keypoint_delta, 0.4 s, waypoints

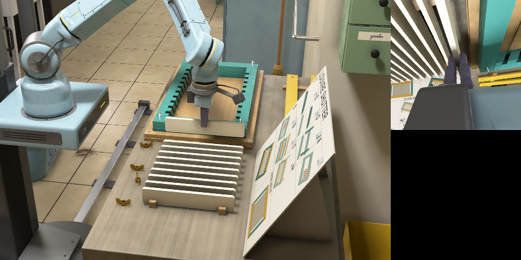R 26 679 1308, 1 100 3, 17 -3 99, 7. Base. Camera 773, 0 47 88, 100 0 0

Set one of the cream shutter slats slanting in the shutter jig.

R497480581518479618515461601 B500500500
